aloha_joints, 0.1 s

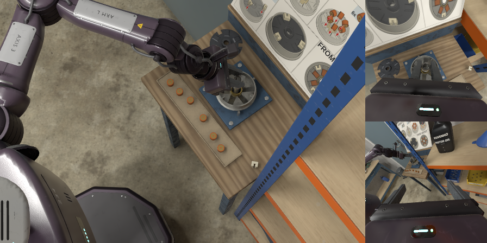R joints 83 128 -69 121 -50 56 -88, 348 -391 316, 52 69 -51, 54 -72 -43, 110. L joints 89 52 -94 102 -49 -19 -68, 619 161 134, 59 -23 -78, -36 -93 0, 23. Torso joints 727. Base. Camera 332 -192 1291, 9 26 -96, 89 -46 -4
[1.555, 0.908, -1.647, 1.782, -0.860, -0.331, -1.186, 0.21, 1.442, 2.230, -1.212, 2.113, -0.865, 0.980, -1.539, 1.00, 0.727, 0.000, 0.000, 0.000]

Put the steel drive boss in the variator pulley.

[1.535, 0.907, -1.655, 1.778, -0.835, -0.342, -1.201, 0.11, 1.442, 2.230, -1.212, 2.113, -0.865, 0.981, -1.539, 1.00, 0.727, 0.000, 0.000, 0.000]
